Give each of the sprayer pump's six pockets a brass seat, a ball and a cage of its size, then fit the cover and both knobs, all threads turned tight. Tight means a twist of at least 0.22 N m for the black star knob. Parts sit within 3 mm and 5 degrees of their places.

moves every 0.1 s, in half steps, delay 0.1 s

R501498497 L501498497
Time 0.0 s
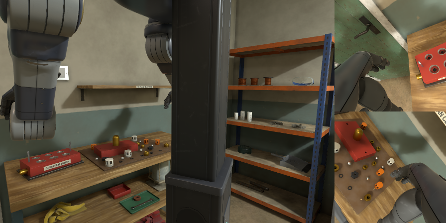C507 R513531541500600500409500542096t515488623i521606624m504606625r487607622l472604602e528518469 L364530435500600500591500458096t515512623i521394624m504394625r487393622l472396602e421520366

hold
Li501500500r500511501l500502501
Li502500500m501500500r500542494l502524507
Li502500500m502500500r502563467l506554496
Lr503550448l507560468
Ll505537455
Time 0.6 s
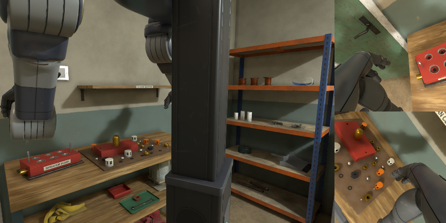C507 R513531541500600500409500542096t515488623i521606624m504606625r487607622l472604602e528518469 L364530435500600500591500458096t515512623i523395624m505394625r488439613l474424609e421520366

Ll501511465
Ll500500486
Lr500499495l500499494
R500502496 L501502497
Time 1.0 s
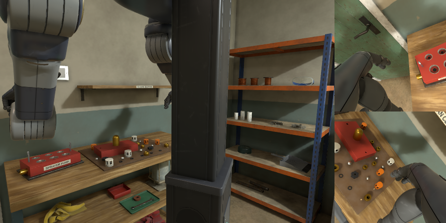C507 R513531541500600500409500542096t515488623i521606624m504606625r487607622l472604602e528518469 L364530435500600500591500458096t515512623i523394624m506394625r490461570l478462563e421520366

R500512496e500512500 L501512497r500500498e500512500
R501524497e501526502 L501526497r500500499e500528500
R501536497e499538503 L500538496e500538500
R501544497e498542501 L501546497e502542499
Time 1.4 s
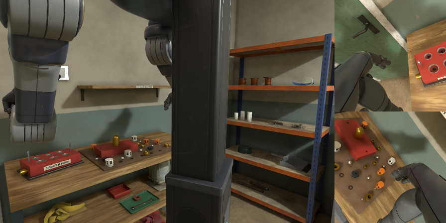C507 R513534541500600500409500542096t515488623i521606624m504606625r487607622l472604602e528521468 L364533435500600500591500458096t515512623i523394624m506394625r490460567l479461560e421523366

R501548497e497544499 L501548497e502544499
R501546497e499544498 L503546497e502544499
R501540497e500542500 L502542495e500542500
R501538497e501540502 L501538497e498540501
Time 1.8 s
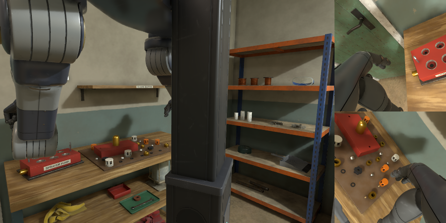C507 R513545541500600500409500542096t515488623i521606624m504606625r487607622l472604602e528530468 L364544435500600500591500458096t515512623i523394624m506394625r490460566l479461560e421533366

R501538497e499540503 L501538497e499540503
R501538497e498542501 L501540497e501540502
R501538497e500540500 L501540497e500540500
R500538496e500540500 L501538497e498538501
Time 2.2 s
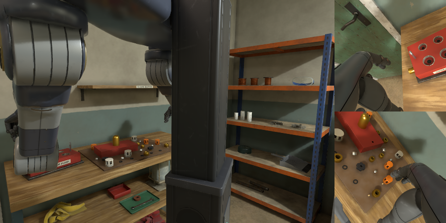C507 R513554541500600500409500542096t515488623i521606624m504606625r487607622l472604602e528540468 L364553435500600500591500458096t515512623i523394624m506394625r490460566l479461560e421542366

R501538497e500540500 L501538497e498540501
R501540497e498542501 L501540497e501542502
R501540497e501542502 L501540497e501542502
R501538497e501540502 L501538497e499540503
